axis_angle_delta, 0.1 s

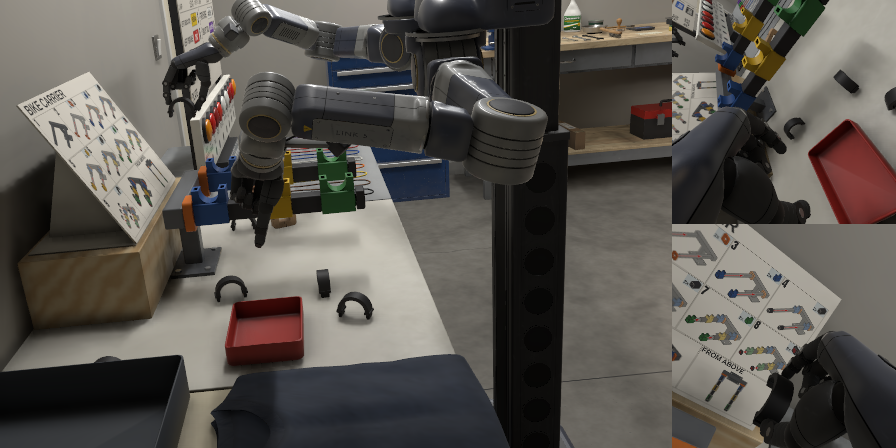R 583 -188 319, 28 6 -96, 96 -2 27, 30, tips 15 17 125, 14 79 125, 6 44 68, -10 41 61, -22 40 55. L 401 353 200, 25 0 -97, 0 100 0, 35, tips 15 -12 125, 15 -81 126, 6 -43 74, -10 -41 66, -21 -39 60. Base. Camera 308 1360 560, -2 -94 -34, -100 5 -8

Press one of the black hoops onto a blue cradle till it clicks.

right position: -4.1 2.8 -2.3; rotation: 0.23 0.38 0.89 1.0; gripper: 1.5; thumb: 0.0 0.6 -0.1; index: 0.1 -0.6 -0.1; middle: 0.0 0.0 -0.1; ring: 0.0 0.0 0.0; little: 0.1 0.1 0.0
left position: 0.0 0.0 0.0; gripper: 3.5; thumb: 0.0 0.0 0.0; index: 0.0 0.0 0.0; middle: 0.0 0.0 -0.1; ring: 0.0 0.0 0.0; little: 0.0 -0.1 0.0
base: 0.0 0.0 0.0
